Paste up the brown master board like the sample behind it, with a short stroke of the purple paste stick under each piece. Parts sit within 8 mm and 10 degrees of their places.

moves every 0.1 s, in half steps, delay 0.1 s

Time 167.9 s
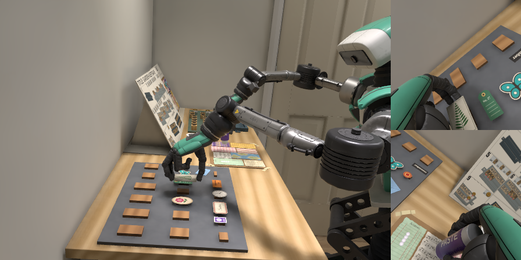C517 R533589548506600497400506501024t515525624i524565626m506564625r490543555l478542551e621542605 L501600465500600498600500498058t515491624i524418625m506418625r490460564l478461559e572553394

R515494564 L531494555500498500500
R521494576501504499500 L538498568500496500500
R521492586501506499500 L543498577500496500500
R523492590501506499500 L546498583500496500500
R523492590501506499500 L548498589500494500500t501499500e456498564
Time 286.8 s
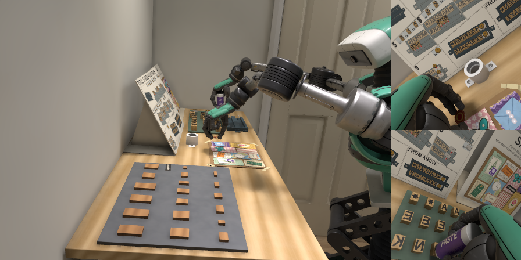C517 R537586639505600496405506532024t515526625i524565626m506564625r490543556l478542551e640545616 L528600562501600498600499499017t514471624i524438626m506439625r490460564l479461558e560532478

R501496513t501505499m500499500r500499502l501499501 L530512559e520536555
R500498506i499496499r500499503l501499502 L523520549e515546543
Rt501504499r500499503l501498503 L518526538e511548533
Rm500499499r500499503l501499503 L510528520e504542516
R501498499t500504499i500497499r500499503 L504526507e498536504
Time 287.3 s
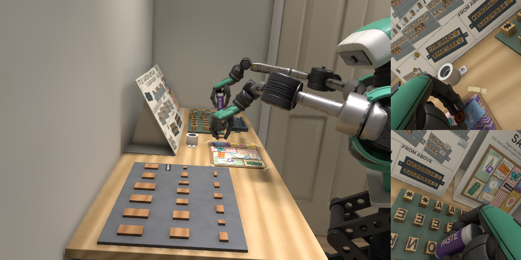C517 R536586641505600496405506532025t515525625i524565626m506564626r490542559l478540554e639545616 L533605573501600498600499499017t514471624i524438626m506439625r490460564l479461558e564541489

Rt501507498i500496499 L500522500e496528498
Rt501510498i499495499m500497499r500500499 L500514500e497520500
Rt501513497i499493498m500496498r500501497l500501498 Le499512499
Rt501515497i498491498m500494498
Rr500501497l500501498
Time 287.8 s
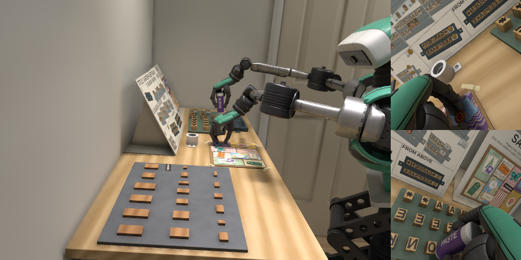C517 R537586641505600496405506532024t515526624i524566626m506564625r490542559l478541554e639545616 L534609574501600498600499499017t514471624i524438626m506439625r490460564l479461558e564547489

Rl500501498
Rt502511498i499492498m500496499r500501498 Lt501499500
Rt501509498i499494498m500497499l500500498 Lm500501500
Rt501507498m500498499l501500500 L501496499t500501500i500499500m500499500e497510500
Rt501505499i499496499m500499500r500499501l501499501 Lt499501500i500498500m500498500e497512497
Rt501505499r500499502l501499502 L500496500t499502500i500497500m500497500
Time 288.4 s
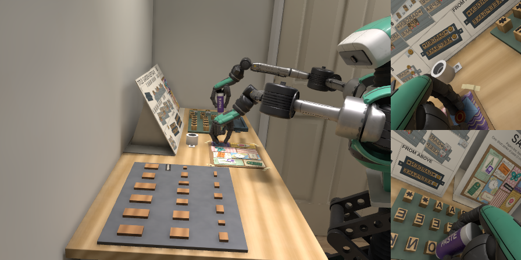C517 R537586641505600496405506532024t515525625i524565626m507564625r490543556l478542551e639545616 L534609574501600498600499499018t515471625i524438626m506439625r490460564l479461558e564548489

Rt501509498i499495499m500498499r500499502 L500488500t500503500i500496500m500496500e499506499
Rt501510498i499494499m500497499r499500500 L501484499t500504500i500495500m500494500r500500501l500500501e497510497
Rr500501499l500501499 L500474497500498500500t501502500e497506497
Rr500501498 L499464496r500500502
Rt501509498 L492456483501492501500l500500501
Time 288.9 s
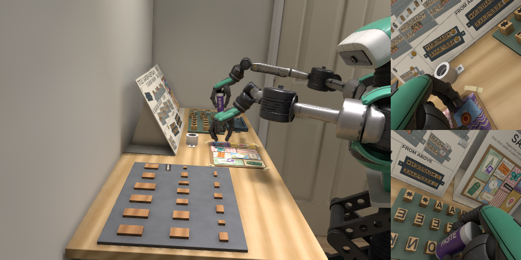C517 R537586641505600496405506532025t515526624i524566626m507564625r490542558l478541552e639545616 L534604573501600498600499500029t515475625i524432626m506432625r490460565l479461559e563550488

Rt501508499 L486454467501482501500
Rt501507499 L478462447500474500500e484476471
Rt501506499i500495498m500498499r500499501l500499501 L473472435500470500500e482476465
Rt500506499r500499502 L469482431500466500500e482486462
Rt500505499i500496499m500499500l501499502 L469488433500466500500e483494467
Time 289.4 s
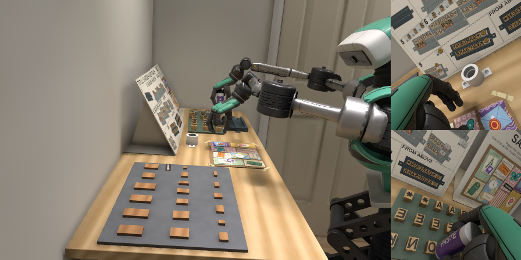C517 R537586641505600496405506532025t515525625i524565626m507564625r490542557l478541552e639545616 L528595561500600499598500520029t515475625i524431626m506431625r490460566l479461559e558544480

Rr500499502l501499502 L470494435500466500500e484498468
Ri499496499 L469496433500464500500
Rm500498499r500500501 L469496431500464500500
Rt501505499m500499499r500500501l500500501 L471500429500466500500e488492463
Rt501504499i499497499r500500501 L471500432500472500500e491474460
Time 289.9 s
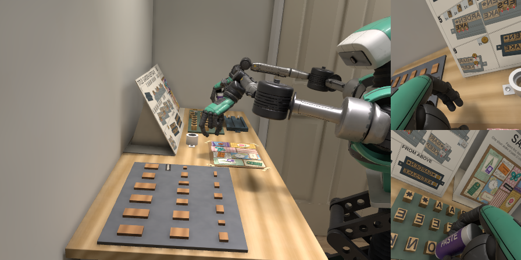C517 R537586641505600496405506532025t515525625i524565626m507564625r490541560l479540554e639545616 L521593545500600500588500548029t515475625i524431626m506431625r490460566l479461559e555545472

Rt501505499r500500501 L470498435500476500500e493466460
Rt501509498i499495499m500497499 L474498442500484500500e495472462
Rt502512497i499493498m500496498r500501498l500501498 L480500451500492500500e495482464
Rt502514497i499492498m500495498 L483498461
Rr500501497l501501498 L487500468
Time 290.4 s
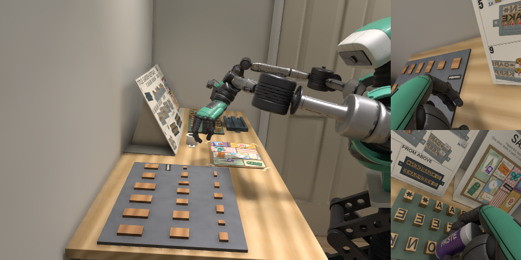C517 R537586641505600496405506532024t515526624i524566626m507564625r490542560l478540554e639545616 L513594528500600500577500563029t515475625i524431626m506431625r490460566l479461559e553538460

Rr500501497l500501498 L491498478
L494498487
R502498493t501512497l500501498 L497498494
R503498486t501511497m499496499
R504498472500498500500
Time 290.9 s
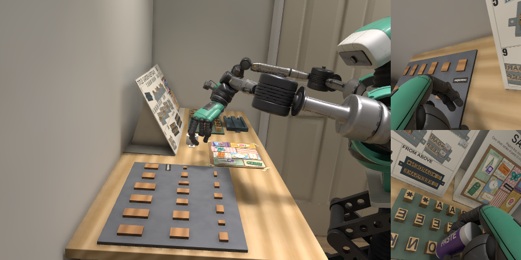C517 R537586640505600496405506532024t515526624i524565626m507564625r490543557l478542551e640545616 L511593523500600500577500563029t515475625i524431626m506431625r490460566l479461559e552538457

R506498459t501510498i499493498r499500499
R508498444500494500500t501511498m500496499
R510500434500488500500t501512497i498492498
R511500420500480500500
R513500407499474499500t501511498
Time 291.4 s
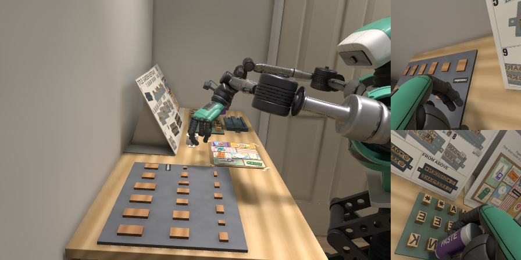C517 R539586626505600497403505526024t515526624i524565626m506564625r490543556l478542551e644545618 L511593523500600500577500563029t515475625i524431626m506431625r490460566l479461559e552538457

R513498399499468499500i499493498
R513500396500466500500t501510498m500497499
R515500397500466500500t501510498e500496500
R513498402499470499500t501508498i499494499m500498499e499492499
R511498411499476499500i499495499r500500501l500499501
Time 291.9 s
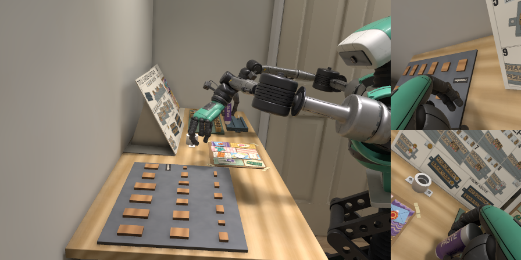C517 R542587602506600499400506499024t515525625i524565626m506564625r490543556l478542551e646546618 L511593523500600500577500563029t515475625i524431626m506431625r490460566l479461559e552538457

R511500423500480500500t501507499
R510500434500488500500r500500502l501499502
R508500444497494500500t501509498i499494498
R506498454t501508498
R505498463500498500500i500495499m500499500
